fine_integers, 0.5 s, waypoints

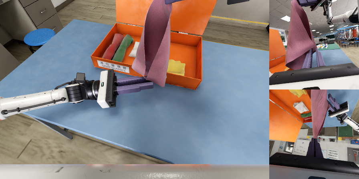R 435 -75 366, 66 61 -44, -68 73 0, 2. L 401 -48 133, 6 -99 16, -100 -6 -1, 16. Base. Head 0 55. Camera 142 0 460, 57 0 -82, 0 -100 0
43512,-7482,36563,-7537,19155,4736,182,40126,-4849,13272,11274,-10710,13286,1613,0,0,0,-8,9591

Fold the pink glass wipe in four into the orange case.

43521,-7486,36537,-7547,19150,4743,0,40211,-4692,13447,11323,-10646,13223,13,-4,-5,-2,-2,9589
